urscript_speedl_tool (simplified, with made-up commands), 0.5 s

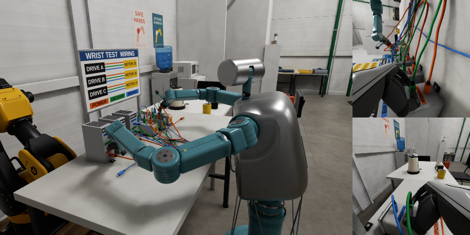R -123 429 1554, -59 75 30, 44 -1 90, 4, tips 18 33 106, 18 60 108, 6 45 62. L -318 454 985, -64 70 32, -40 4 -91, 4, tips 19 -33 107, 19 -59 108, 6 -45 63. Base. Camera 530, 0 30 95, 100 2 0

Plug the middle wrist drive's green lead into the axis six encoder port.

right: speedl(in_tool([-0.012, -0.002, 0.013, 0.00, 0.00, 0.00]), a=5)
right: rq_move(255)
right: set_thumb([0.000, 0.000, 0.000])
right: set_index([0.000, 0.000, 0.000])
right: set_middle([0.000, 0.000, 0.000])
left: speedl(in_tool([0.000, 0.000, 0.000, 0.00, 0.00, 0.00]), a=5)
left: rq_move(255)
left: set_thumb([0.000, 0.000, 0.000])
left: set_index([0.000, 0.000, 0.000])
left: set_middle([0.000, 0.000, 0.000])
set_base([0.000, 0.000, 0.000])
